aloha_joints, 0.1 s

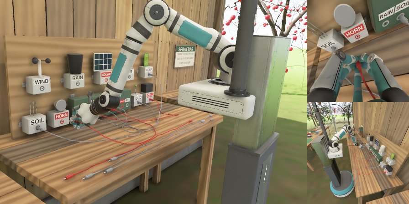R joints -41 56 103 46 -40 156, 639 348 85, 82 10 -57, -55 -18 -82, 7, tips 0 -13 142, 11 -3 146, 7 9 143, -7 8 142, -10 -3 146. Torso joints 766. Base. Camera -370 1099 514, 58 -78 -25, -79 -60 6
[-0.712, 0.986, 1.803, 0.804, -0.694, 2.718, 0.04, 0.000, -0.013, 0.142, 0.011, -0.003, 0.146, 0.007, 0.009, 0.143, -0.007, 0.008, 0.142, -0.010, -0.003, 0.146, 0.766, 0.000, 0.000, 0.000]

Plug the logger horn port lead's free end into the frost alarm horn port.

[-0.695, 1.124, 1.653, 0.830, -0.817, 2.804, 0.09, 0.000, 0.005, 0.129, -0.027, 0.008, 0.108, -0.012, -0.017, 0.115, 0.013, -0.016, 0.117, 0.027, 0.008, 0.110, 0.766, 0.000, 0.000, 0.000]
